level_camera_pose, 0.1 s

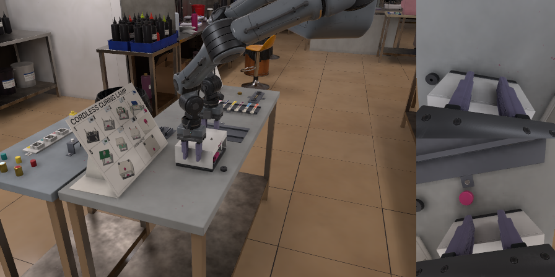R 11 628 1341, 0 100 1, 95 0 -31, 41. L -58 628 1132, 0 100 -1, -95 0 32, 41. Base. Camera 693, 0 44 90, 100 0 0
R503657585500600501595500469041 L486657533500600499405500532041 B500500500

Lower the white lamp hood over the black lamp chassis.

R502657584500600500595500469040 L486658535500600500405500532040
